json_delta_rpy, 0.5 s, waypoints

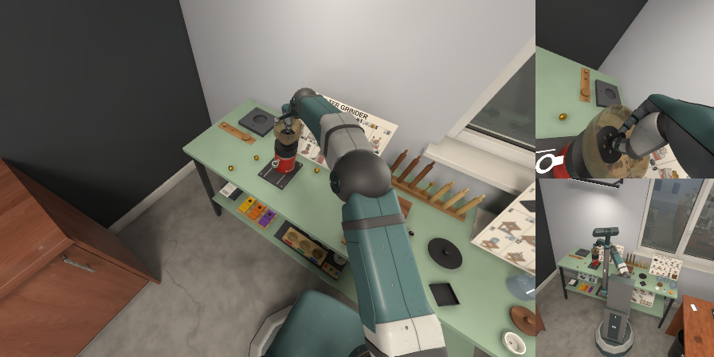R 599 563 256, 5 0 -100, 67 74 4, 2, tips 16 35 124, 16 59 125, 7 45 63. Base. Head 37 54. Camera -1 217 861, 47 35 -81, 60 -80 0

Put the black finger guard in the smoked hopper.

{"arm": {"position": {"x": 0.0, "y": 0.0, "z": -18.0}, "rotation": {"roll": 0.1, "pitch": 0.1, "yaw": -0.2}, "grip": 0.07, "thumb": {"thumb_x": 0.2, "thumb_y": -3.8, "thumb_z": 0.1}, "index": {"index_x": -0.1, "index_y": 3.6, "index_z": 0.1}, "middle": {"middle_x": 0.0, "middle_y": 0.0, "middle_z": -0.1}}}
